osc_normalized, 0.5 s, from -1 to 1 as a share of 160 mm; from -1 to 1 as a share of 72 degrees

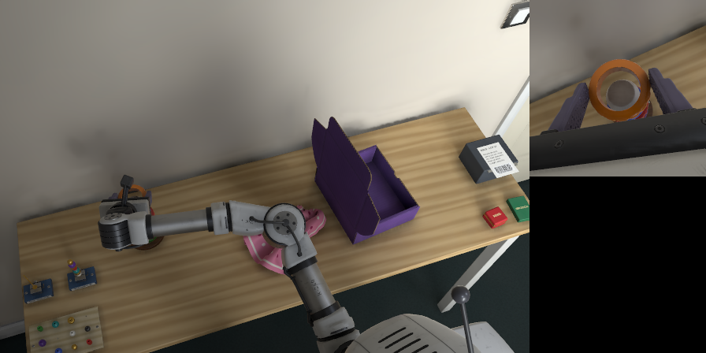R 824 377 204, 76 -14 -64, -19 -98 -1, 75. Base. Camera 77 261 1359, 52 -17 -84, -28 -96 2

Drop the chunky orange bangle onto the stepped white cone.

[-0.001, 0.002, -0.102, 0.000, 0.000, 0.000, -0.12, 0.000, 0.000, 0.000]
